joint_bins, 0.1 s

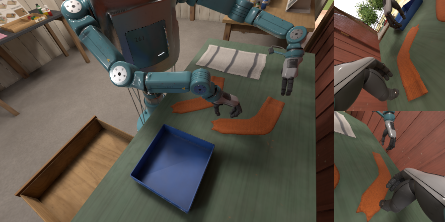R joints 63 -7 -60 55 48 -54 -6, 561 123 900, 4 5 -100, 57 82 6, 38, tips 15 20 124, 21 73 125, 4 73 125. L joints 59 51 -52 51 107 -53 -81, 602 435 901, 27 6 -96, -58 81 -11, 37, tips 15 -21 124, 21 -74 125, 4 -73 125. Torso joints 340. Base. Camera 818 -243 1437, -59 24 -77, 48 87 -10

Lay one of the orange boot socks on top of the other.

123 126 138 133 118 123 125 100 128 128 128 128 128 128 128 128 128 118 124 151 133 111 121 131 99 128 128 128 128 128 128 128 128 128 121 128 128 128
